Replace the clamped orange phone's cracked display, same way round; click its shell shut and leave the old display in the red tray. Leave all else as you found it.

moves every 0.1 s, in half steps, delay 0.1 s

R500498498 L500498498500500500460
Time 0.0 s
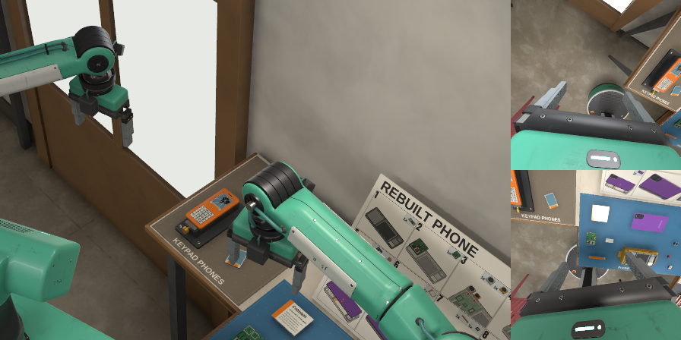C547 R518798467500600500587500451110e579757398 L436814565500600499588500452110e350772530

L506500494500502500460
L518502490500502500467
L540508483500506500500
L564516475500510500500
L581520466500512500500
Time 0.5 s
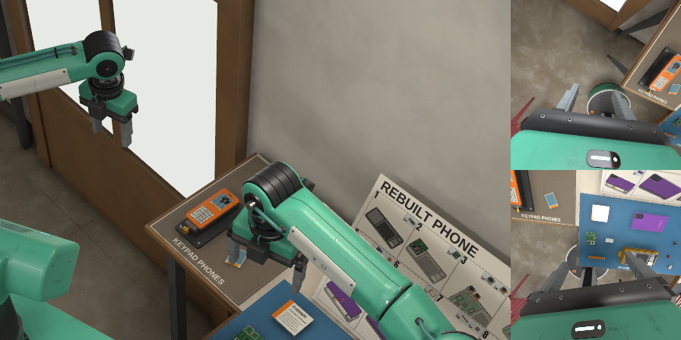C547 R518798467500600500587500451110e579757398 L445817562500600499585499448064e357773532

L591522462502514500500e578504511
L595522460502514500500
L597522460500514500500
L597522462500514498500
L595524462500514498500
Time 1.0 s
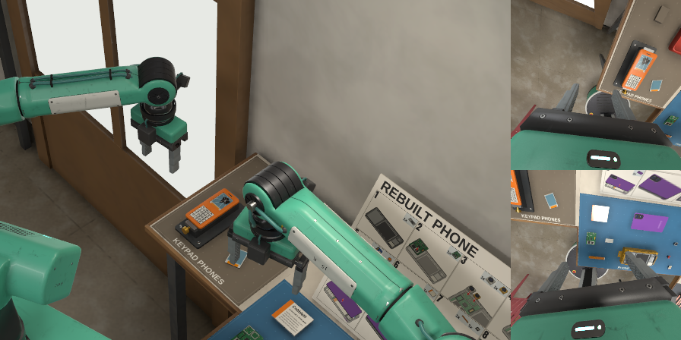C547 R518798467500600500587500452110e579757398 L472824551500600499578500437064e380776533

L593526462502514500500e590508492
L589528462502514500500
L571536469500512498500
L544548481500508498500
L518544492
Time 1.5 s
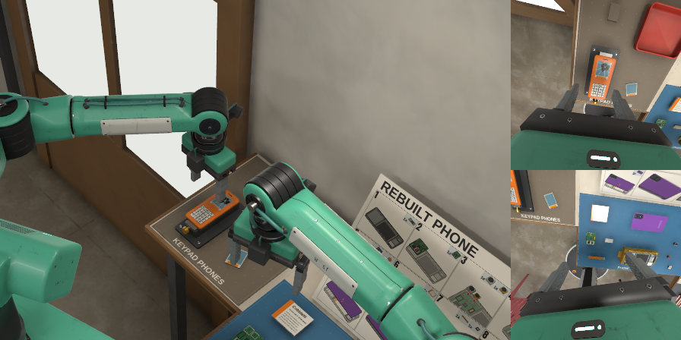C547 R519798467500600500587500452110e579757398 L493834543499600500570500429064e400780530

L504530496
L498514498
hold
hold
hold
hold
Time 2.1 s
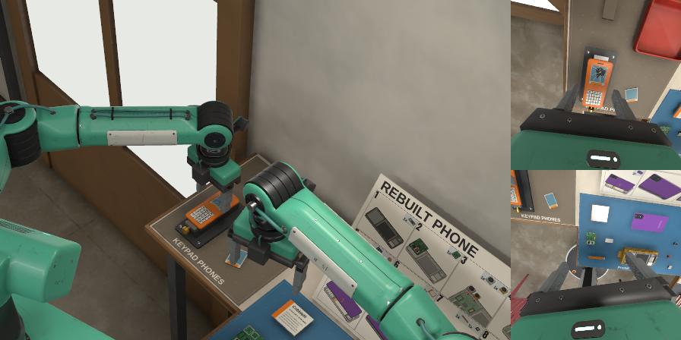C547 R519798467500600500587500451110e579757398 L494838543500600500570500429064e401783530

hold
L496496498
hold
L496496498
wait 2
L498508498
L498518498
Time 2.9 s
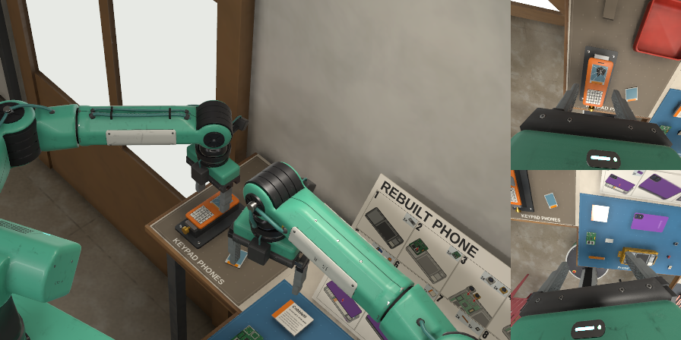C547 R519798467500600500587500451110e579757398 L494839542500600500570500429064e400783530

L500528498
L500530498
L498524498e506508498
L498512498
L498502498
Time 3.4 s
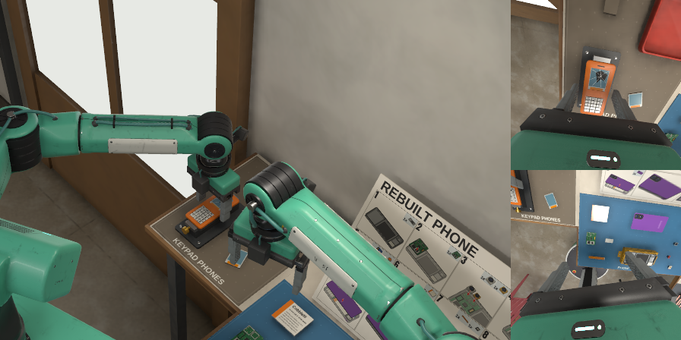C547 R519798467500600500587500452110e579757398 L494845542500600500570500429064e401785529

hold
hold
R496498498500500500460 L498498500500500500460
R496498498500500500460 L498498500500500500460
R498498498500500500460 L498498498500500500460
R498498500500500500463 L496498498500500500490
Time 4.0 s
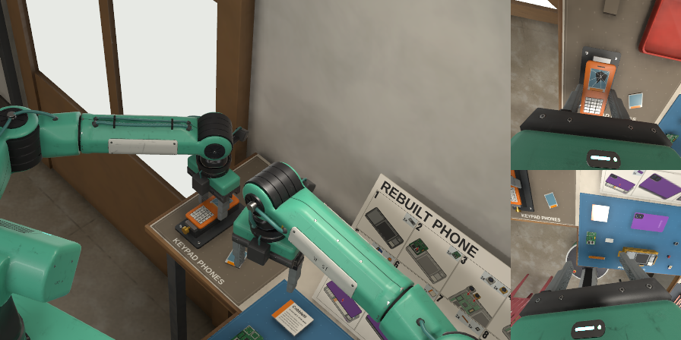C547 R518798467500600500587500452070e579757398 L494846542500600500570500429048e401786529

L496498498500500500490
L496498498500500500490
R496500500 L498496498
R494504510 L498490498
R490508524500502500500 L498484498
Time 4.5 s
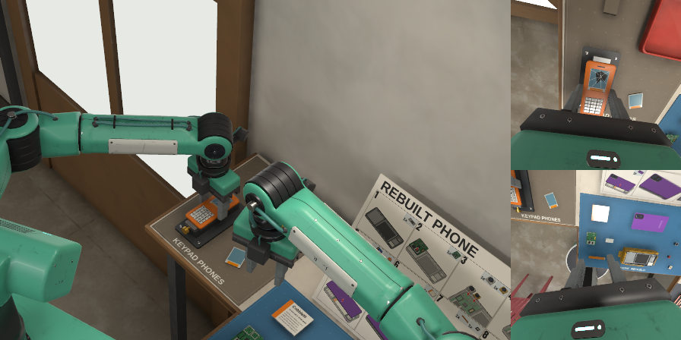C547 R518799468500600500587500452043e579757399 L494845542500600500570500429048e401785529

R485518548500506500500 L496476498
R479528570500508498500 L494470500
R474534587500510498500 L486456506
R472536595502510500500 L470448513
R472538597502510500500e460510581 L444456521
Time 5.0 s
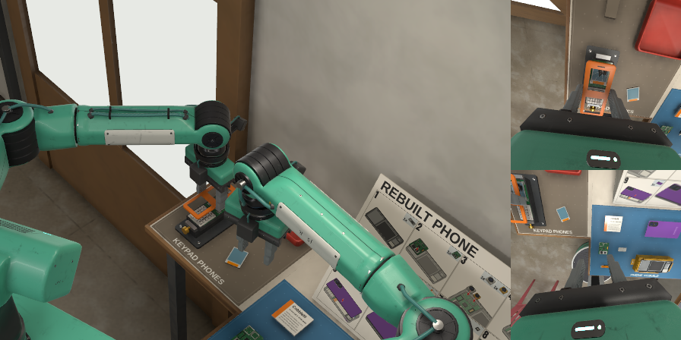C547 R513807488500600500583500445043e572760417 L491835544500600500570500429049e398781531

R472538597502510500500 L425470527
R470536597502510500500 L411480534e426486511
R472538597502510500500 L407486536
R474538597502510500500 L407488538
R474538597502510500500 L407488536
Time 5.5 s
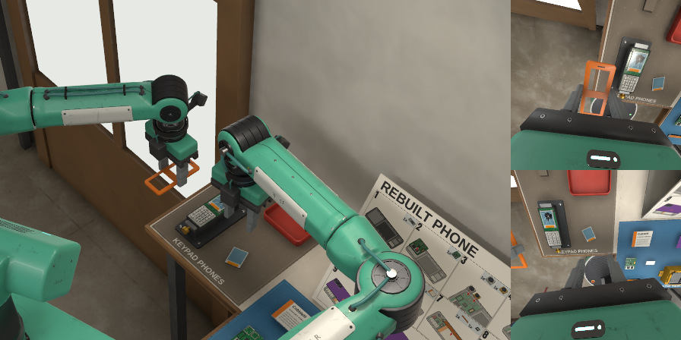C547 R506817515500600499578500437043e559764438 L467830554500600500570500428048e375778533

R474538597502510500500 L415488532
R474538595502510500500 L427490527
R476538592502510500500 L448492519
R478542586502510500500 L468494511e482492498
R485550562
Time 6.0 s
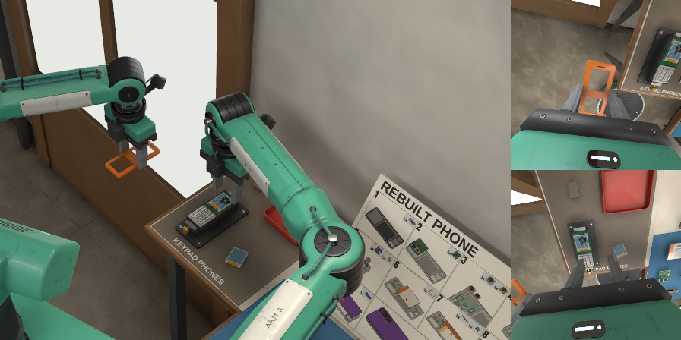C547 R499829542500600499571500430043e538771457 L450828561500600500570500428048e360777532

R493554534502504498500 L498496498
R498542512
R498524502
R500510498
R502502496 L500498498
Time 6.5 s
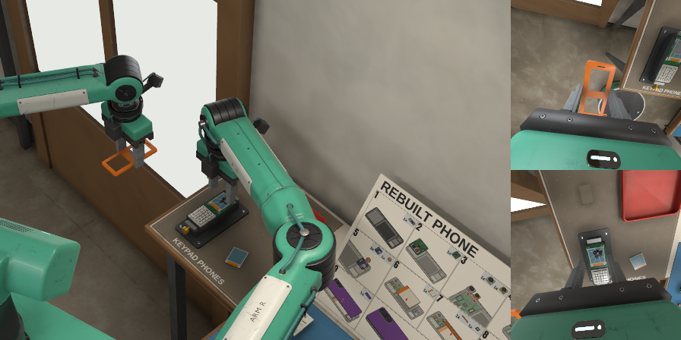C547 R498839547500600499570499429043e532777460 L449828561500600500570500428048e360777532

hold
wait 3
R500496496 L502498496
R502496494 L504498496
R502496494
hold
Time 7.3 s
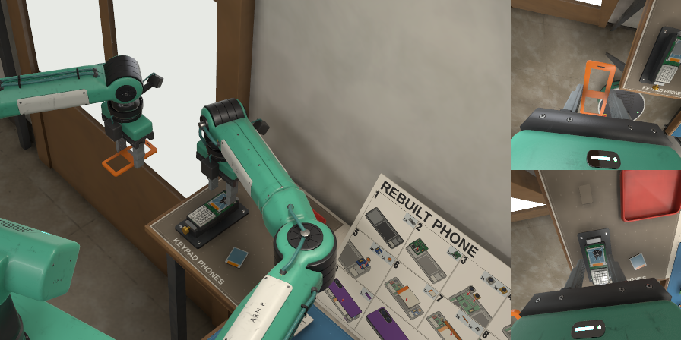C547 R498839546501600500570499429043e533777460 L450828561500600500570500429048e360777532

hold
R500506496
R500514496
R500520496502502502500
R500522496
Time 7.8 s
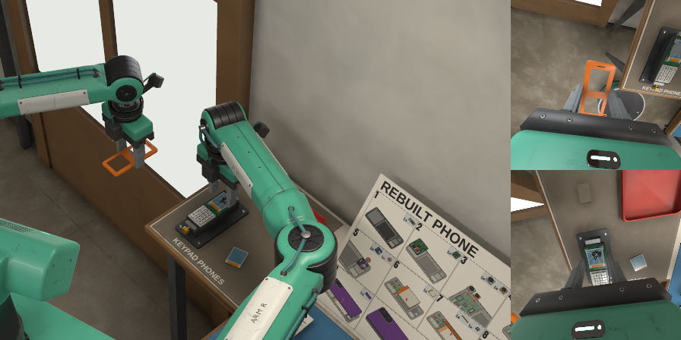C547 R498841546500600500570500428043e534778460 L450828561500600500570500429048e360777532

R502516496500500500500
R500508498
hold
hold
R502498496
hold
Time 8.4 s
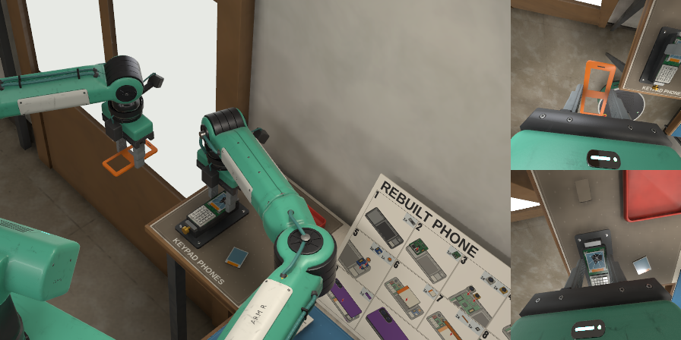C547 R498844546500600500570500428043e533780460 L450828561500600500570500429048e360777532

R500498498500500500460
R500498498500500500460
R500498496500500500467
hold
R500496496
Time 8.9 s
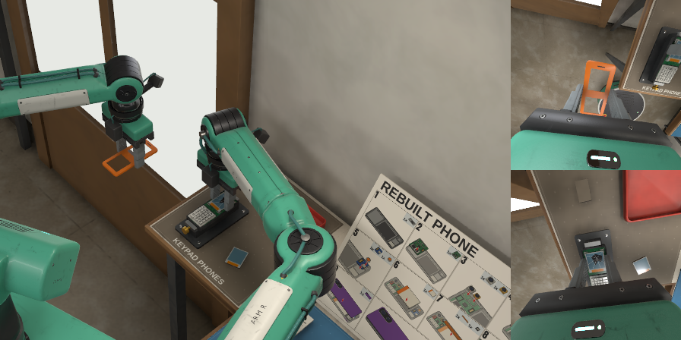C547 R498844546500600500570500428032e533780460 L450828561500600500570500429048e360777532

R500486496
R504474496
R516464496
R534460493
R560474491
